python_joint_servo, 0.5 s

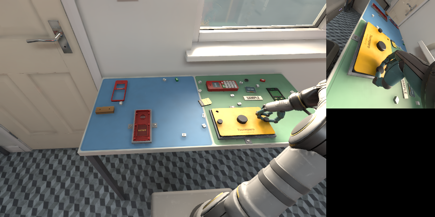R joints 61 32 13 78 27 86 -117, 386 -273 821, -1 0 -100, 46 89 -1, 7, tips 14 25 90, 15 52 91, 5 37 58. Torso joints 356. Base. Head -3 48. Camera 18 153 1327, 67 -4 -74, -5 -100 0
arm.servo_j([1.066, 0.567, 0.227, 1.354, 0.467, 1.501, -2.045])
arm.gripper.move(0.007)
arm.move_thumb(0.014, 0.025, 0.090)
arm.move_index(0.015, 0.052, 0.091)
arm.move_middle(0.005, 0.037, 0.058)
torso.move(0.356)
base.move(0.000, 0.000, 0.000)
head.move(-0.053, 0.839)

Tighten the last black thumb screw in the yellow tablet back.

arm.servo_j([1.005, 0.113, 0.117, 1.973, 0.684, 0.678, -1.206])
arm.gripper.move(0.000)
arm.move_thumb(0.015, 0.034, 0.087)
arm.move_index(0.016, 0.044, 0.087)
arm.move_middle(0.005, 0.037, 0.054)
head.move(-0.056, 0.839)
